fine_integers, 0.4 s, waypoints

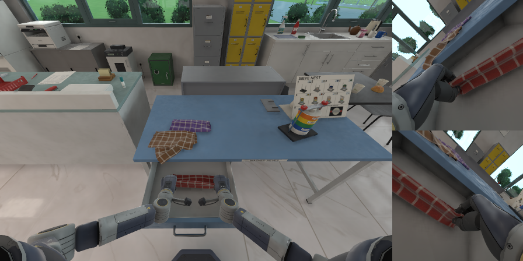R 472 -110 715, 33 0 -95, 95 0 33, 0, tips 16 43 124, 23 56 127, 3 51 124, -12 47 122, -28 49 110. L 472 119 716, 33 0 -94, -94 0 -33, 0, tips 12 -50 119, 18 -61 126, 2 -58 125, -12 -53 122, -27 -55 109. Base. Head 0 44. Camera 115 0 1479, 72 0 -70, 0 -100 0
47198,-10973,71516,20462,20406,3475,0,1629,4339,12413,2284,5620,12706,261,5101,12450,-1233,4667,12195,-2791,4902,10959,47240,11939,71598,-20404,20405,-3502,0,1244,-4963,11950,1792,-6070,12604,225,-5846,12507,-1200,-5251,12205,-2701,-5467,10938,0,0,0,7,7691

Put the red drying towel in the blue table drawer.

44983,-11067,70080,20932,20851,2699,0,2056,8065,10217,1841,2913,11400,452,4175,11939,-1231,4736,12192,-2771,4931,10958,45027,11952,70123,-20840,20829,-2785,0,1938,-7362,10545,1959,-3679,11663,432,-4747,11996,-1201,-5246,12206,-2705,-5461,10939,24,3,-3,7,7693
